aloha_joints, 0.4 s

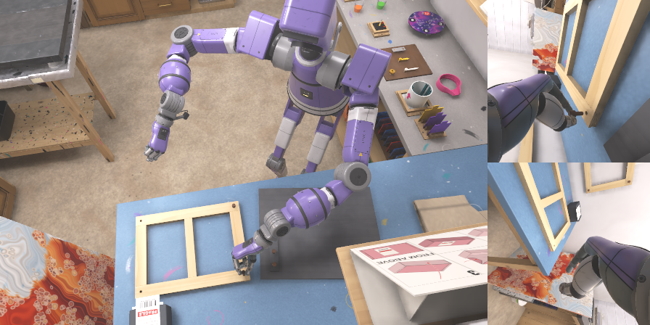R joints 67 77 -51 111 37 -45 -6, 559 -395 166, 46 -54 -71, 76 65 0, 13, tips 15 27 124, 15 66 126, 6 43 74, -10 41 65. L joints 83 23 -64 62 40 -34 -31, 728 117 59, 59 31 -74, -48 88 -2, 1, tips 15 -36 124, 16 -59 125, 7 -45 63, -10 -43 56. Torso joints 446. Base. Camera 914 285 1230, -41 -29 -87, -52 86 -4
[1.442, 0.406, -1.124, 1.090, 0.692, -0.598, -0.541, 0.01, 0.015, -0.036, 0.124, 0.016, -0.059, 0.125, 0.007, -0.045, 0.063, -0.010, -0.043, 0.056, 1.177, 1.338, -0.886, 1.945, 0.650, -0.787, -0.104, 0.13, 0.015, 0.027, 0.124, 0.015, 0.066, 0.126, 0.006, 0.043, 0.074, -0.010, 0.041, 0.065, 0.446, 0.000, 0.000, 0.000]

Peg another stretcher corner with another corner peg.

[1.437, 0.403, -1.124, 1.082, 0.689, -0.589, -0.541, 0.00, 0.017, -0.052, 0.119, 0.019, -0.043, 0.119, 0.007, -0.045, 0.063, -0.010, -0.043, 0.056, 1.177, 1.338, -0.886, 1.944, 0.650, -0.786, -0.104, 0.13, 0.015, 0.027, 0.124, 0.015, 0.066, 0.126, 0.006, 0.043, 0.073, -0.010, 0.041, 0.065, 0.446, 0.000, 0.000, 0.000]
